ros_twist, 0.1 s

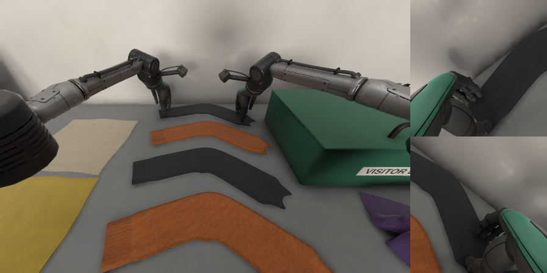R 776 -138 25, -1 1 -100, 100 1 -1, 44, tips 15 18 124, 21 76 126, 4 76 126, -12 77 122, -28 79 109. L 821 157 30, 1 2 -100, -100 -1 -1, 44, tips 15 -18 124, 21 -76 125, 4 -77 125, -12 -77 121, -28 -79 109. Base. Head 0 17. Camera 250 0 324, 79 0 -61, 0 -100 0

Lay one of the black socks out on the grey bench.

right_twist: {linear: {x: 0.003, y: 0.002, z: -0.016}, angular: {x: 0.00, y: 0.00, z: 0.00}}
right_gripper: {position: 0.044}
right_thumb: {thumb_x: 0.000, thumb_y: 0.000, thumb_z: 0.000}
right_index: {index_x: 0.000, index_y: 0.000, index_z: 0.000}
right_middle: {middle_x: 0.000, middle_y: 0.000, middle_z: 0.000}
right_ring: {ring_x: 0.000, ring_y: 0.000, ring_z: 0.000}
right_little: {little_x: 0.000, little_y: 0.000, little_z: 0.000}
left_twist: {linear: {x: 0.004, y: 0.000, z: -0.011}, angular: {x: 0.00, y: 0.00, z: 0.00}}
left_gripper: {position: 0.044}
left_thumb: {thumb_x: 0.000, thumb_y: 0.000, thumb_z: 0.000}
left_index: {index_x: 0.000, index_y: 0.000, index_z: 0.000}
left_middle: {middle_x: 0.000, middle_y: 0.000, middle_z: 0.000}
left_ring: {ring_x: 0.000, ring_y: 0.000, ring_z: 0.000}
left_little: {little_x: 0.000, little_y: 0.000, little_z: 0.000}
cmd_vel: {linear: {x: 0.000, y: 0.000}, angular: {z: 0.00}}
head: {pan: 0.00, tilt: 0.00}
